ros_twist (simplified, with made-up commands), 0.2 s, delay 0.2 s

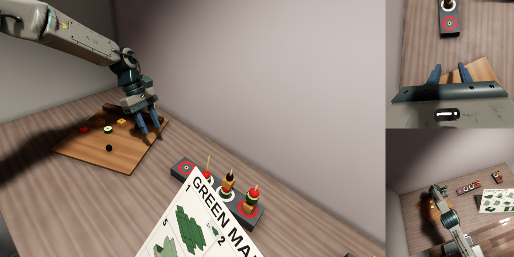R 709 -9 100, 5 -50 -87, -100 -10 0, 43. Base. Camera 363 -480 547, 61 51 -61, 68 -72 8

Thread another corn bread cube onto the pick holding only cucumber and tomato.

twist: {linear: {x: -0.013, y: 0.227, z: -0.008}, angular: {x: 0.03, y: -0.02, z: 0.04}}
gripper: {position: 0.043}
cmd_vel: {linear: {x: 0.000, y: 0.000}, angular: {z: 0.00}}
